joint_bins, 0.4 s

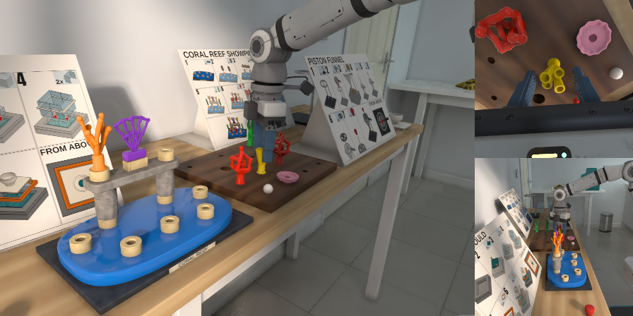R joints 11 20 95 0 65 113, 575 -100 917, 1 0 -100, -83 56 -1, 51. Torso joints 326. Base. Camera 164 491 1161, 60 -73 -34, -77 -64 4

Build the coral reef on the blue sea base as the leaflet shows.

128 129 127 128 128 128 0 128 128 128 128
